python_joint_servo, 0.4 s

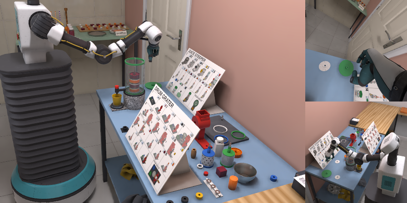R joints 58 4 67 38 -103 -55, 630 -171 201, 0 0 -100, 40 92 0, 16, tips 17 25 107, 17 69 107, 6 44 74, -9 40 66, -21 39 60. Torso joints 331. Base. Camera -177 -1769 822, 41 79 -45, 89 -45 4
arm.servo_j([1.007, 0.078, 1.162, 0.661, -1.805, -0.953])
arm.gripper.move(0.016)
arm.move_thumb(0.017, 0.025, 0.107)
arm.move_index(0.017, 0.069, 0.107)
arm.move_middle(0.006, 0.044, 0.074)
arm.move_ring(-0.009, 0.040, 0.066)
arm.move_little(-0.021, 0.039, 0.060)
torso.move(0.331)
base.move(0.000, 0.000, 0.000)

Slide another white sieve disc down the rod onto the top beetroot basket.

arm.servo_j([0.842, -0.003, 1.218, 0.658, -1.841, -1.191])
arm.move_thumb(0.017, 0.024, 0.107)
